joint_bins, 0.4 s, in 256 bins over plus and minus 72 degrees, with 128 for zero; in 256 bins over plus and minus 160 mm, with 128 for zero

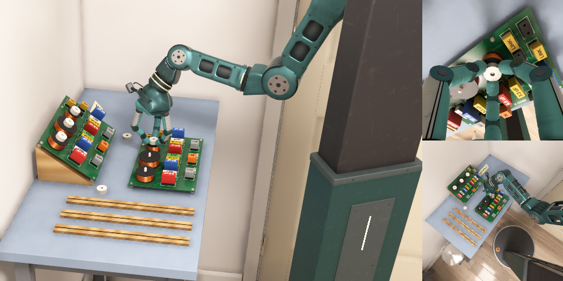R joints -51 14 84 26 -67 138, 318 367 52, 0 0 -100, 0 -100 0, 20, tips 0 -18 152, 16 9 152, -16 9 152. Torso joints 822. Base. Camera -1089 795 949, 79 -33 -52, -35 -93 7

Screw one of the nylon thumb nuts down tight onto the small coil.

125 126 130 113 136 155 45 128 123 129 133 131 130 123 131 130 128 128 128 128
